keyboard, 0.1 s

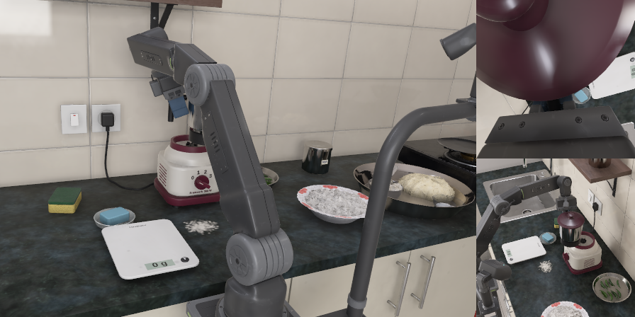R -127 281 1146, 35 93 10, 27 0 -96, 15. Camera 551, 3 33 94, 100 -8 0

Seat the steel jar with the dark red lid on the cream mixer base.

> a4 f1 w4 q7 x15
